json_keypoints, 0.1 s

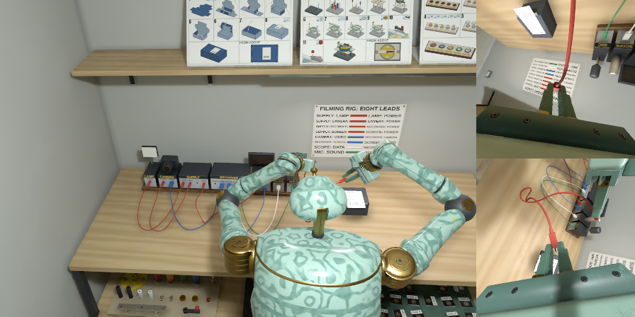R 507 -118 305, 32 54 -78, 58 54 61, 11. L 586 23 306, 76 -42 -50, 42 90 -11, 11. Base. Camera -771 70 1262, 81 15 -57, 15 -99 -4
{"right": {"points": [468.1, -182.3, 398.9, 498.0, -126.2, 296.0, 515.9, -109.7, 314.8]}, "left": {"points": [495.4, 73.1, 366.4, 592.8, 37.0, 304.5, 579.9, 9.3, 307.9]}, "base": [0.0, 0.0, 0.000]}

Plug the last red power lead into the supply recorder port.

{"right": {"points": [468.5, -180.8, 402.6, 501.9, -120.9, 303.6, 513.5, -110.3, 315.9]}, "left": {"points": [496.4, 76.9, 370.6, 592.0, 36.9, 309.2, 583.7, 18.9, 311.4]}, "base": [0.0, -0.1, 0.000]}
